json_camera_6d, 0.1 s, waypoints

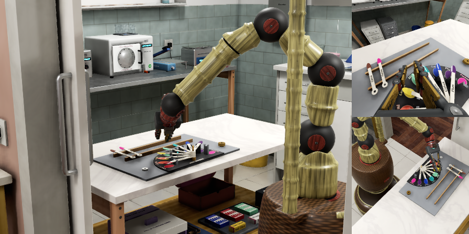R -52 70 2044, -15 40 90, 98 -7 19, 21. Camera 648, -1 -97 -24
{"arm": {"position": [-0.052, 0.070, 2.044], "rotation": [-0.138, -0.914, 0.382, 0.979, -0.067, 0.195], "gripper": 0.021}}

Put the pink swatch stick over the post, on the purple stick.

{"arm": {"position": [-0.088, 0.070, 2.046], "rotation": [-0.221, -0.901, 0.374, 0.939, -0.094, 0.331], "gripper": 0.021}}
